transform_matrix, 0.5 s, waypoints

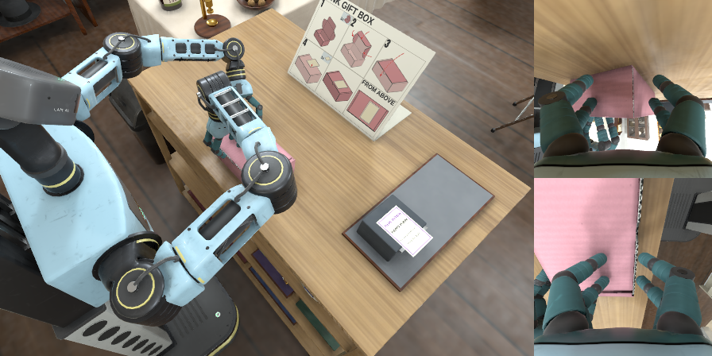R 416 90 934, 3 0 -100, -100 -4 -3, 40, tips 19 -28 131, 19 28 131, -19 27 131, -19 -29 131. L 522 156 894, -30 -64 -71, 91 -42 0, 77, tips 19 47 131, 19 -47 131, -19 -47 131, -19 47 132. Base. Camera 146 -464 1715, 32 43 -85, 79 -61 -1
right matrix: 0.044 -0.999 0.027 0.416 -0.999 -0.044 0.004 0.090 -0.003 -0.027 -1.000 0.934; gripper: 0.040; thumb: 0.019 -0.028 0.131; index: 0.019 0.028 0.131; middle: -0.019 0.027 0.131; ring: -0.019 -0.029 0.131
left matrix: 0.302 0.906 -0.298 0.522 0.642 -0.424 -0.639 0.156 -0.705 0.001 -0.709 0.894; gripper: 0.077; thumb: 0.019 0.047 0.131; index: 0.019 -0.047 0.131; middle: -0.019 -0.047 0.131; ring: -0.019 0.047 0.132
base: 0.000 0.000 0.000

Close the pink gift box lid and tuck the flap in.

right matrix: 0.048 -0.998 -0.040 0.415 -0.999 -0.048 -0.001 0.089 -0.001 0.040 -0.999 0.932; gripper: 0.046; thumb: 0.019 -0.031 0.131; index: 0.019 0.031 0.131; middle: -0.019 0.031 0.131; ring: -0.019 -0.031 0.132
left matrix: 0.301 0.906 -0.298 0.522 0.642 -0.424 -0.639 0.156 -0.706 0.001 -0.709 0.893
